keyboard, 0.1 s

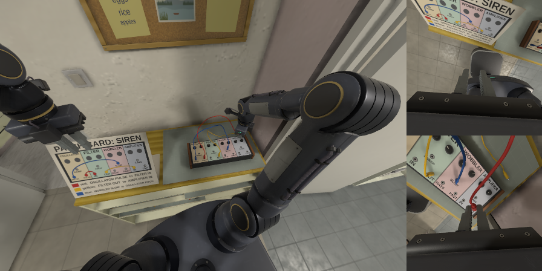R 199 555 457, 9 99 14, 47 -17 87, 9. L -345 315 215, 0 100 0, 92 0 38, 22. Base. Camera 745, 0 77 63, 100 0 0

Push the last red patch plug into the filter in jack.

R> a15 r2 s14 i2 e1 j3 x9
